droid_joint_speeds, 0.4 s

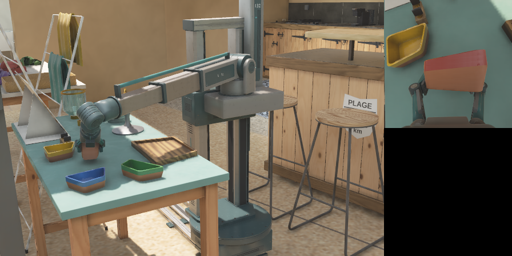R joints 67 86 200 200 -38 -109 125, 224 -766 835, -68 12 -73, 27 96 -9, 67. Torso joints 564. Base. Camera 1823 -1164 1368, -85 44 -28, 47 88 -3

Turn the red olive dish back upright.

[0.00, -0.02, 0.002, 0.002, 0.02, 0.02, 0.04, 0.39, 0.000, 0.000, 0.000, 0.000]
